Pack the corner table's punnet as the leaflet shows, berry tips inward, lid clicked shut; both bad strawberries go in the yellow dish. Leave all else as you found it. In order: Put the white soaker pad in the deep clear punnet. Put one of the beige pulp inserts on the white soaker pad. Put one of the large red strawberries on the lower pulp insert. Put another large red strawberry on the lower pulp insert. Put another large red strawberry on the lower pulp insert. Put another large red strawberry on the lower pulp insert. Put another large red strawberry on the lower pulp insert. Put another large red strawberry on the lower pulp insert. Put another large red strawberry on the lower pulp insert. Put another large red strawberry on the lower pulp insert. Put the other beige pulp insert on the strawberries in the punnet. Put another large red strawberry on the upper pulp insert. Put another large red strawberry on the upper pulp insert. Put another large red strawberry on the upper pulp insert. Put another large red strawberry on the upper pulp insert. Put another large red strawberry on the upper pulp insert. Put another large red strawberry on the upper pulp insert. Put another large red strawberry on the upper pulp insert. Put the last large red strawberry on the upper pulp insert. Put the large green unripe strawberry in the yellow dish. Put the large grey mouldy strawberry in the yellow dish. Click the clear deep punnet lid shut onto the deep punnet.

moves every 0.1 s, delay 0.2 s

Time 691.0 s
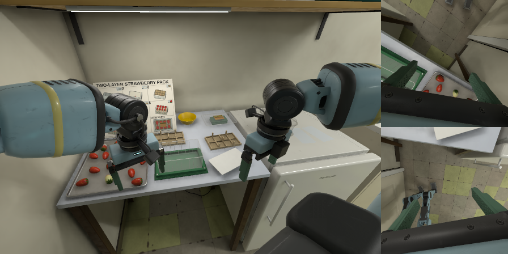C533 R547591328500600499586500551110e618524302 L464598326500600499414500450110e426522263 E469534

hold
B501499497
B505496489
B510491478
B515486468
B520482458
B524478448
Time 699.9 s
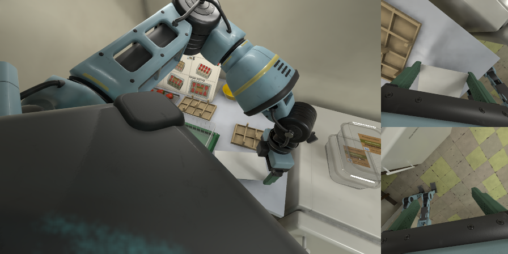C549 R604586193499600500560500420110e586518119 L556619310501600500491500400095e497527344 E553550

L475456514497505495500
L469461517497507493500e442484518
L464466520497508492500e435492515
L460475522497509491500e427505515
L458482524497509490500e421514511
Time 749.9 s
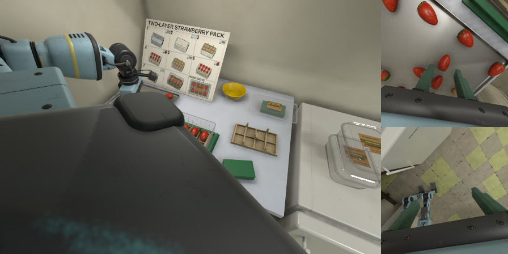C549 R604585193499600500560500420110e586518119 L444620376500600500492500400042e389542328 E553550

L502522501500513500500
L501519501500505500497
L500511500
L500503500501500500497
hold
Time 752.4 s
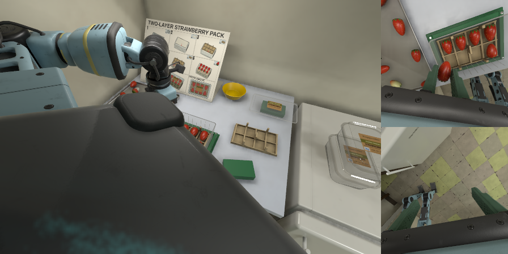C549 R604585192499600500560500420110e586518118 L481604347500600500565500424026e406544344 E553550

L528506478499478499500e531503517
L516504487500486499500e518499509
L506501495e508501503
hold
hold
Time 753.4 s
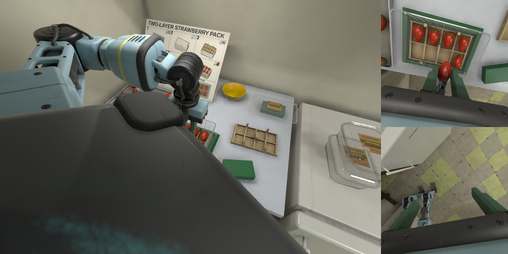C549 R604586193499600500560500420110e586518119 L496608335500600500590500457026e421547352 E553550

L500534501
L499538500
L500530500
L500519500
L500508500
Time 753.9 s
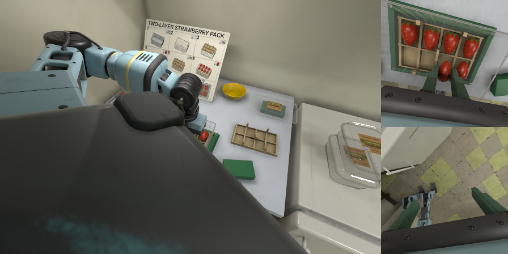C549 R604586193499600500560500420110e586518119 L496624335500600500590500457026e423552352 E553550

L500503500500500500504
L500500500
hold
hold
L500488500
L500475500
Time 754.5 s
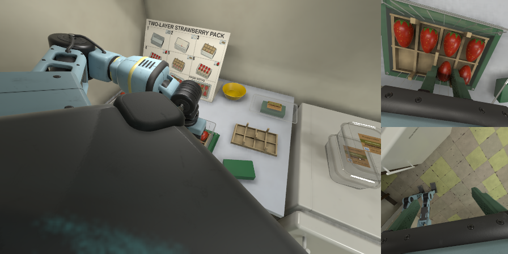C549 R604586193499600500560500420110e586518119 L496626335500600500590500457030e423552353 E553550

L500463500
L498458501500501500500
L492466505500506500500
L483479510500512500512
L469492518500521501500
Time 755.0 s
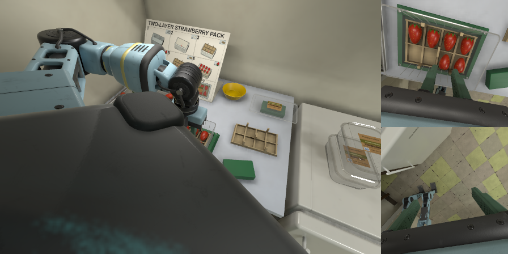C549 R604586193499600500560500420110e586518119 L496612335500600500590500456030e421549352 E553550

L458500525500528501500
L452504528500532501500e453493468
L451504529500534500500e457495465
L451503529500535500500
L452502529501534501500
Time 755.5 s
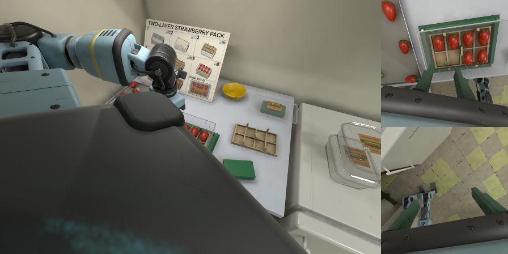C549 R604585192499600500560500420110e586518118 L475607347500600500560500420042e397543336 E553550

L451505529500534501500
L452504529500534501500e480496474
L451506529501534501500e484498477
L451508529501535501500e488498482
L450511529500535501500e491498486
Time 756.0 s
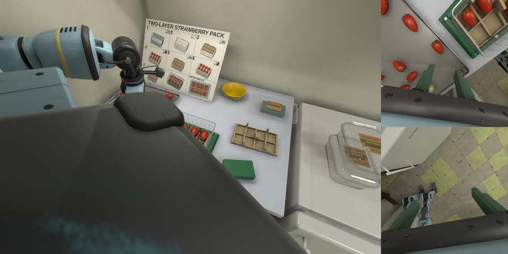C549 R604585192499600500560500420110e586518118 L449609363500600500500500400042e384540321 E553550

L451514530500535500500e495499492
L452515528500534501500e498501496
L454514527501532501500e500502500
L463512521500526501500e501503502
L475508516500519500500
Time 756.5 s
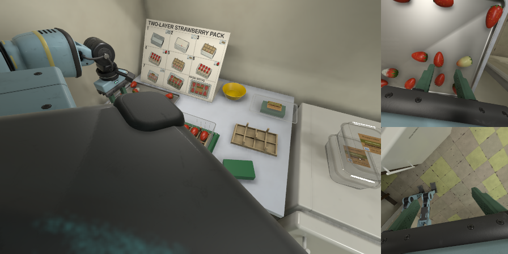C549 R604585192499600500560500420110e586518118 L423616379500600499441500419042e382540317 E553550

L486505509501511500500
L495502503
hold
hold
L503510499500492500497
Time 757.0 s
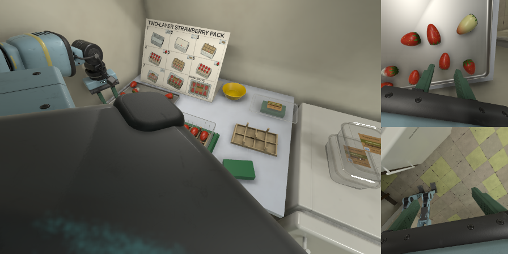C549 R604585193499600500560500420110e586518119 L413619385500600500423500436042e382540318 E553550

L504519497500486500497
L503522498500489500500
L501520499500496500497
L500512500
L500504500500500500497
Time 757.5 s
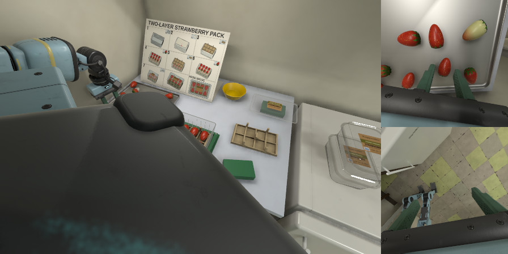C549 R604585193499600500560500420110e586518119 L415627384500600500433500426036e384541320 E553550

hold
L500500500500500500497
hold
L500500500500500500497
hold
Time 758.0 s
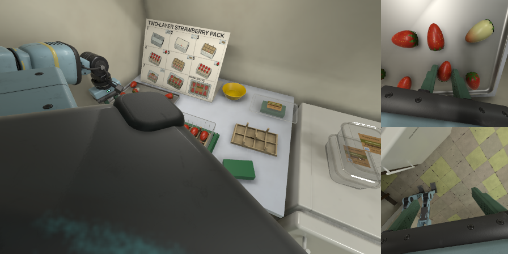C549 R604585193499600500560500420110e586518119 L415629384500600500433500425030e384541321 E553550

L500498500500500500497
L500488500e497501495
L500477500500500500497e495500492
L501463499500499500500e494496490
L504455497500497500500e494493489
